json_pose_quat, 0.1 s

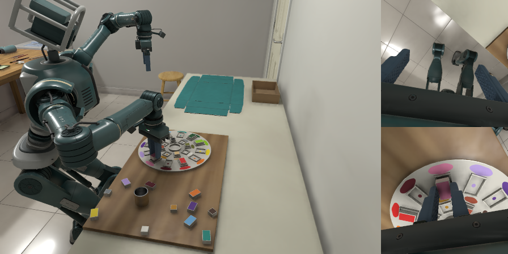R 362 -304 51, 0 0 -100, -58 81 0, 20. L 391 144 251, 0 0 -100, 0 -100 0, 110. Base. Camera 290 -1117 607, 21 85 -48, 97 -24 1
{"right": {"position": [0.362, -0.304, 0.051], "rotation": [0.001, 0.306, -0.952, -0.001], "gripper": 0.020}, "left": {"position": [0.391, 0.144, 0.251], "rotation": [0.000, -1.000, -0.001, -0.001], "gripper": 0.110}, "base": [0.000, 0.000, 0.000]}

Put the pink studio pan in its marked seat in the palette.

{"right": {"position": [0.362, -0.305, 0.045], "gripper": 0.016}}
